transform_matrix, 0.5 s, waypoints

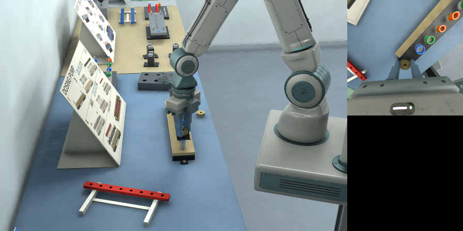R 407 104 100, 1 1 -100, -38 -93 -1, 29. Base. Camera 65 1327 844, 26 -84 -48, -96 -29 -1
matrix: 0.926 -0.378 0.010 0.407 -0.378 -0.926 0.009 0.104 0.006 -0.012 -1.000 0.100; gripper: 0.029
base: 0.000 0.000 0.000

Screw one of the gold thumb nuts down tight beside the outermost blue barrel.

matrix: 0.036 -0.999 -0.011 0.407 -0.999 -0.036 -0.004 0.102 0.004 0.011 -1.000 0.100; gripper: 0.020
